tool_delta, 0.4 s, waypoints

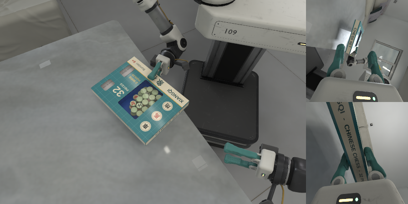R -5 568 408, -50 1 -87, 0 -100 -1, 33. L 191 493 126, -86 31 40, -28 -95 13, 57. Camera 696, 0 87 49, 100 0 0

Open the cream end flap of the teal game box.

R536522590499529500494 L500500500
